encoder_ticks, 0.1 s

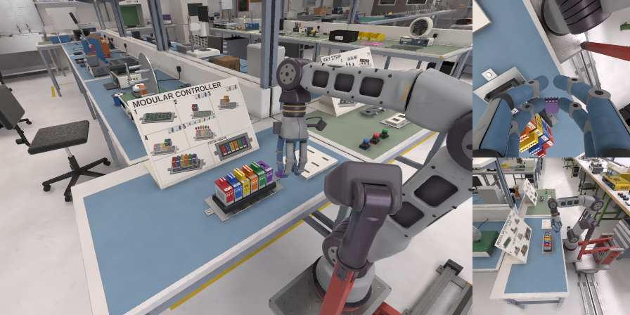R joints -6 -24 116 12 98 -146, 502 73 117, -20 18 -96, -87 43 26, 5, tips 18 -11 147, 18 11 146, -18 17 149, -18 -16 148. Torso joints 111. Base. Camera 137 493 520, 69 -46 -55, -57 -82 -4
1976,1780,3368,2182,3159,383,5,18,-11,147,18,11,146,-18,17,149,-18,-16,148,111,0,0,2048

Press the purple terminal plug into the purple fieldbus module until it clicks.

2060,1827,3309,2278,3256,592,5,18,-11,147,18,11,146,-18,-3,140,-18,5,139,111,0,0,2048
